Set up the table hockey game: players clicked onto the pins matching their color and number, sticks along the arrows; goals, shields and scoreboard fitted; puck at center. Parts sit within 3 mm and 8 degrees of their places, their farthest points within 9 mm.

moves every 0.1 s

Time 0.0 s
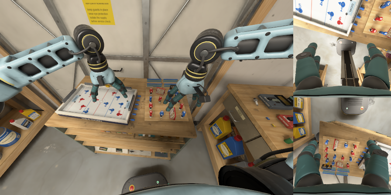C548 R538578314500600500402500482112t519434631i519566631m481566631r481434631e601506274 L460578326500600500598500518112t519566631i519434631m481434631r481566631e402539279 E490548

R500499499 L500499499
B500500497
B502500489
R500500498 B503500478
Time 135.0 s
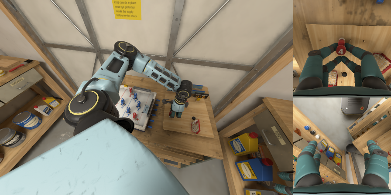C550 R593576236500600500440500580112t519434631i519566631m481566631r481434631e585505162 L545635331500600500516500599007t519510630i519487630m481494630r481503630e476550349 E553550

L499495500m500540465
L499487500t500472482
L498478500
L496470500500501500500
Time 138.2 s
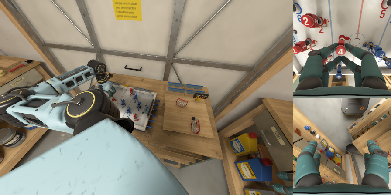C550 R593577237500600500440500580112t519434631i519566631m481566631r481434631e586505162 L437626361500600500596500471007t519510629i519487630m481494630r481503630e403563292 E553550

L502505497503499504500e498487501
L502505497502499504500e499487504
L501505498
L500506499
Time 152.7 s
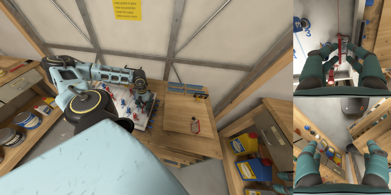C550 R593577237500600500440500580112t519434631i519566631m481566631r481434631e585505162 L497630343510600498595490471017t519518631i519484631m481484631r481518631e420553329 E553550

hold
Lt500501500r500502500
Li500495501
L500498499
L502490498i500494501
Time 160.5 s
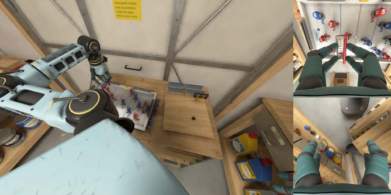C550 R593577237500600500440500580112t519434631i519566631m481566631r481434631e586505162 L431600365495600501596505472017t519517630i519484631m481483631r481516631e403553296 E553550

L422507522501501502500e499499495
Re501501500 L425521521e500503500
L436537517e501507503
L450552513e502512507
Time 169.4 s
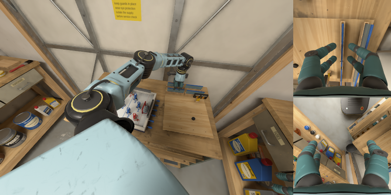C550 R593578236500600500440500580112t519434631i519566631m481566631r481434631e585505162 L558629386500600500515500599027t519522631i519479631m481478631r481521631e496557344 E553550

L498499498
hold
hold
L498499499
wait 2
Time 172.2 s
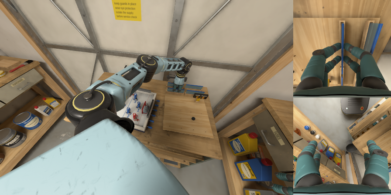C550 R593578236500600500440500580112t519434631i519566631m481566631r481434631e585505162 L558637386500600500517500598001t519509631i519492632m481491631r481510631e498561342 E553550

Lt500492496i500515492m500512494r500487494
Lt500483490i500528482m500525485r500474484
Lt500475485i500536473m500533475r500464474
L499497499t500477486i500535474m500531477
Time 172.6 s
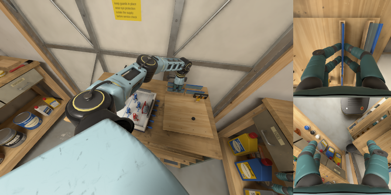C550 R593578236500600500440500580112t519434631i519566631m481566631r481434631e585505162 L558637386500600500517500598000t519508630i519494630m481494630r481508630e498561342 E553550

L499487499
L498475499r500467476
L494467498500501500500
L487463498500503500500
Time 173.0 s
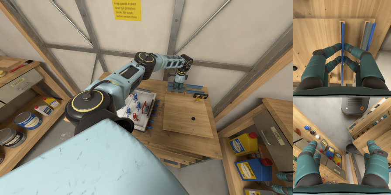C550 R593578236500600500440500580112t519434631i519566631m481566631r481434631e585505162 L557630386500600500517500598000t519508630i519494630m481494630r481508630e496557344 E553550

L469463497500509500500
L450463496500514500500
L433469495500519500500e426481513
L423475494499522500500e422486506
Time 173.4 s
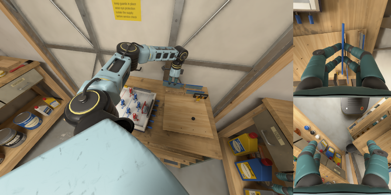C550 R592578236500600500440500580112t519434631i519566631m481566631r481434631e585505162 L544618385500600501531499595000t519508630i519494630m481494630r481508630e476550349 E553550

L419483494499523500500
L418488494499524501500
L418491494499524501500
L417492494499524501500
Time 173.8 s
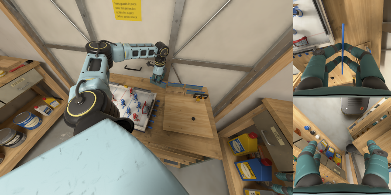C550 R593578236500600500440500580112t519434631i519566631m481566631r481434631e586505162 L517613384501600501556499583000t519508630i519494630m481494630r481508630e450549346 E553550

L417493494499524501500
L416494494500524501500
L417494494500524501500
L417495494500524501500e450516458
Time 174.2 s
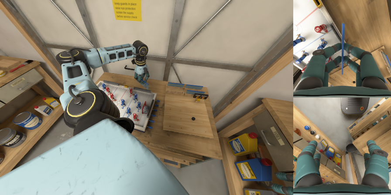C550 R593578236500600500440500580112t519434631i519566631m481566631r481434631e586505162 L489611382501600501576498564000t519508630i519494630m481494630r481508630e428553335 E553550

L417495494499525501500e456515457
L417496494499525501500e462514456
L416496494499524501500e468512457
L416495494500524501500e473509458
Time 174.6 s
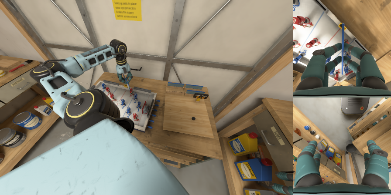C550 R593578237500600500440500580112t519434631i519566631m481566631r481434631e586505162 L461609381502600500592498540000t519508630i519494630m481494630r481508630e414558320 E553550

L416496494500524501500e478507461
L416496494500524501500e482503464
L416497494500524501500e486501469
L416498494500524502500e489500473
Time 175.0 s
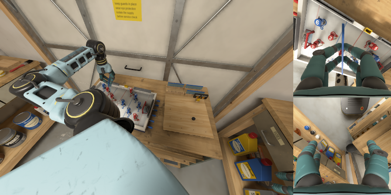C550 R593578237500600500440500580112t519434631i519566631m481566631r481434631e586505162 L433609379502600500599498513000t519508630i519494630m481494630r481508630e407560307 E553550

L416500494500525502500
L416503494500524501500
L420509494501523501500
L426516494501521501500e498499495
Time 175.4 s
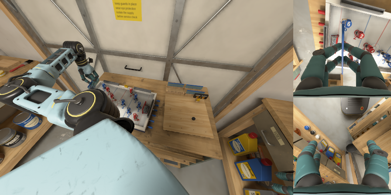C550 R593578237500600500440500580112t519434631i519566631m481566631r481434631e586505162 L406610377502600499599498485000t519508630i519494630m481494630r481508630e405559301 E553550

L446523495501516502500e500505499
L467525496500510502500
L485518498
hold
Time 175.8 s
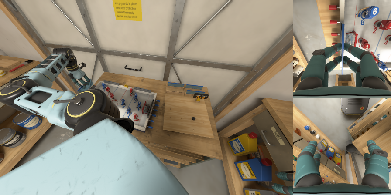C550 R593578237500600500440500580112t519434631i519566631m481566631r481434631e586505162 L392618376501600499596499471000t519508630i519494630m481494630r481508630e405560301 E553550

L498502499t500478487i500534475r500466475
hold
hold
L500503498
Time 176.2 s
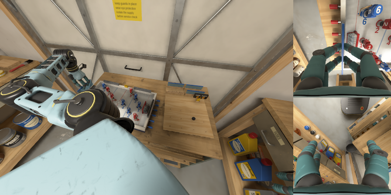C550 R593578237500600500440500580112t519434631i519566631m481566631r481434631e586505162 L391618376500600500596500470000t519508630i519494630m481494630r481507630e405560301 E553550

L501507498500499499500
L501509498
L500508499
L500508499
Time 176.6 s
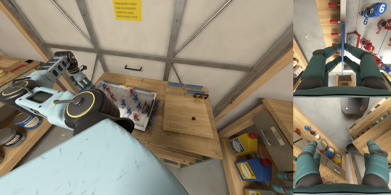C550 R593578237500600500440500580112t519434631i519566631m481566631r481434631e586505162 L391622376501600499596499471000t519508630i519494630m481494630r481507630e405561301 E553550

L500508499
L500509499
L500511499
L500512499
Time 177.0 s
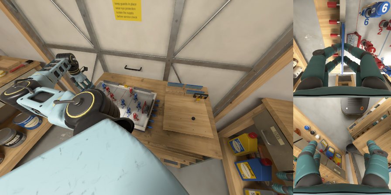C550 R593578237500600500440500580112t519434631i519566631m481566631r481434631e586505163 L391624376501600500596499471000t519508630i519494630m481494630r481507630e405562302 E553550

L499513499
L499513499
L499512499
L499511499
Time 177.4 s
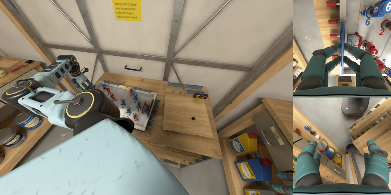C550 R593578237500600500440500580112t519434631i519566631m481566631r481434631e585505163 L391626377501600500596499471000t519507629i519494630m481494629r481507630e405562303 E553550

hold
L499507499e500504499
L498503499e500504498
L498502499
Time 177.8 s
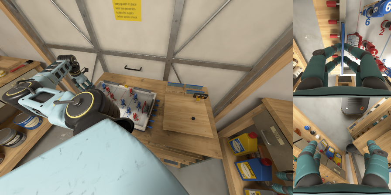C550 R593578237500600500440500580112t519434631i519566631m481566631r481434631e586505163 L391626376501600500596499471000t519507629i519494630m481494629r481507630e405563302 E553550

L499502499
L499502499
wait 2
Lt500488494i500519489m500518490r500482490
L499501499t500499500i500499500m500501500r500500499
L499500499t500502500i500498500m500498500r500502500
Lt500504500i500496500m500496500r500504500
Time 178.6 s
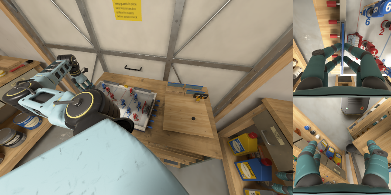C550 R593578237500600500440500580112t519434631i519566631m481566631r481434631e586505163 L391626376501600500596499471001t519509630i519492631m481492630r481509630e405563302 E553550

L499500499t500504500i500496500m500496500r500504500
L500497499t500503500
L500487499i500498500m500498500
L501476498t500501500i500496500m500497500r500502500
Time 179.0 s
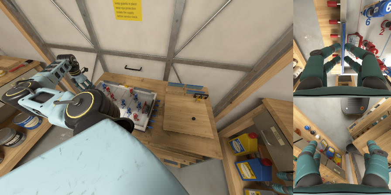C550 R593578237500600500440500580112t519434631i519566631m481566631r481434631e586505162 L391625376501600499596499471008t519513630i519489631m481489630r481513630e406562301 E553550

L501471498t500502501i500496500m500496501r500502501
L500472498t500502501r500502501
L500481499t500502501i500497500m500497501r500502501
hold
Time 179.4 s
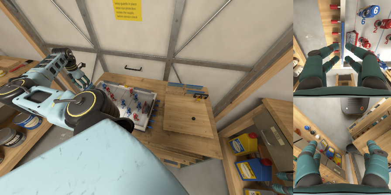C550 R593578237500600500440500580112t519434631i519566631m481566631r481434631e586505162 L391616376501600500596499471014t519515631i519485631m481485631r481515631e405559301 E553550

Lt500501500
Lr500501500
hold
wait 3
L501500499
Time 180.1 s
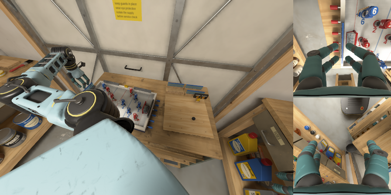C550 R593578237500600500440500580112t519434631i519566631m481566631r481434631e586505162 L391615376501600499596499471016t519516631i519484631m481484631r481516631e405559301 E553550

hold
hold
hold
hold
B502499496
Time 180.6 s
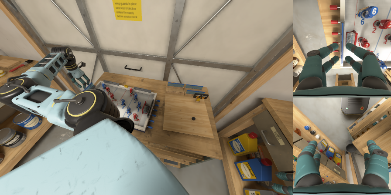C550 R593578237500600500440500580112t519434631i519566631m481566631r481434631e586505162 L391615376501600499596499471016t519516631i519484631m481484631r481516631e405559301 E553550

B506496484
B512491466
B517486450
B521483439
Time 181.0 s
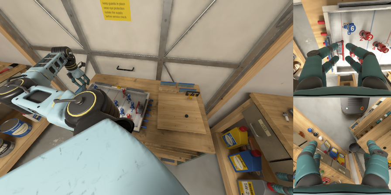C550 R594577236500600500440500580112t519434631i519566631m481566631r481434631e588505162 L392616376502600499596498471016t519516631i519484631m481484631r481516631e406559300 E553550

B523481434
B523481434
B521483439
B517487449
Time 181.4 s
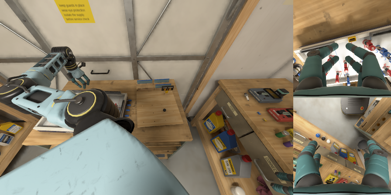C550 R593578236500600500440500580112t519434631i519566631m481566631r481434631e585505162 L391615376501600499596499471016t519516631i519484631m481484631r481516631e404559301 E553550

B512491464
B507495482
hold
L498500499
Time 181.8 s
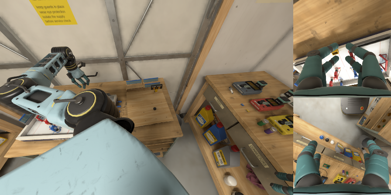C550 R593578237500600500440500580112t519434631i519566631m481566631r481434631e585505162 L391615376501600499596499471016t519516631i519484631m481484631r481516631e404559301 E553550

hold
hold
hold
hold
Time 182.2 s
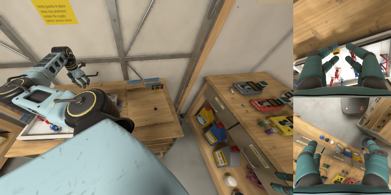C550 R593578237500600500440500580112t519434631i519566631m481566631r481434631e586505162 L391615376501600499596499471016t519516631i519484631m481484631r481516631e405559301 E553550

hold
hold
L513497500500494500500t500503500i500497500m500497500r500503500
L529495501500487500500t500505500i500495500m500495500r500505500
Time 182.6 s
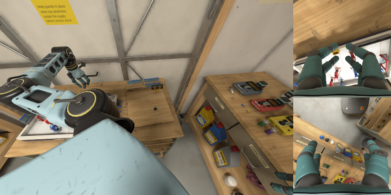C550 R593578237500600500440500580112t519434631i519566631m481566631r481434631e586505162 L392615376501600499596499473017t519516631i519483631m481484631r481516631e405559301 E553550

L550494503500478500500m500495500
L564495504500471500500e502504505
L574497505500467500500e504506510
L577498505500465500500e506505516
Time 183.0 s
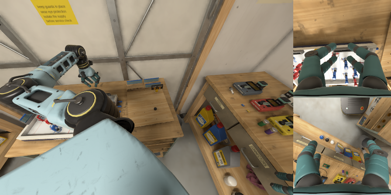C550 R593578237500600500440500580112t519434631i519566631m481566631r481434631e586505162 L411614378500600500600500503025t519521631i519479631m481479631r481521631e405559302 E553550

L578500506500465499500e508503521
L578500505500465499500e511502526
L579501505500465499500e514499531
L579501505500465499500e517498534
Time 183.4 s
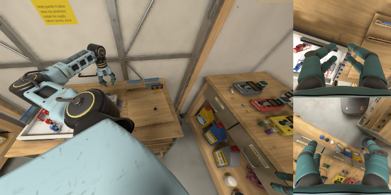C550 R593578237500600500440500580112t519434631i519566631m481566631r481434631e586505162 L438614380500600500590500543026t519521631i519479631m481479631r481521631e408560310 E553550

L578502505500464499500e520496536
L578502505500464499500e525496539
L577503505500464499500
L577504505500465499500
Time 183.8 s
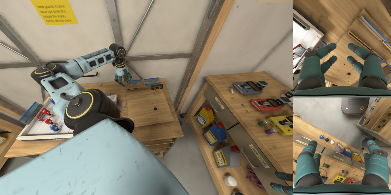C550 R593578237500600500440500580112t519434631i519566631m481566631r481434631e586505162 L464615382500600499565501576026t519521631i519479631m481479631r481521631e416558323 E553550

L577505505500465500500
L577505504500465500500
L577506505501465499500
L577506505501465499500
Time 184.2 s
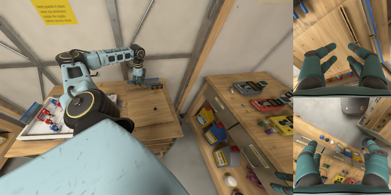C550 R593578236500600500440500580112t519434631i519566631m481566631r481434631e586505162 L490617385499600499529501596026t519521631i519479631m481479631r481521631e431553338 E553550

L575507504501465499500
L571508504501467499500
L558509503501473499500e553491516
L542508502501481499500e541494511
